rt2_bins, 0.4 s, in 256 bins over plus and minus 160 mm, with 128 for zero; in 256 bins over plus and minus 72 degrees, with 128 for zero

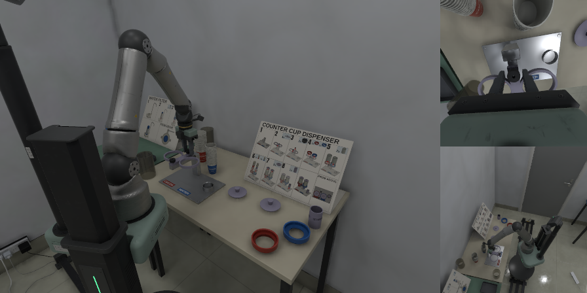R 463 -76 158, 0 0 -100, -57 -82 0, 38. Base. Camera -568 -453 700, 88 19 -44, 19 -98 -5

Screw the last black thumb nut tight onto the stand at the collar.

0 128 128 128 128 128 213 168 128 128 128
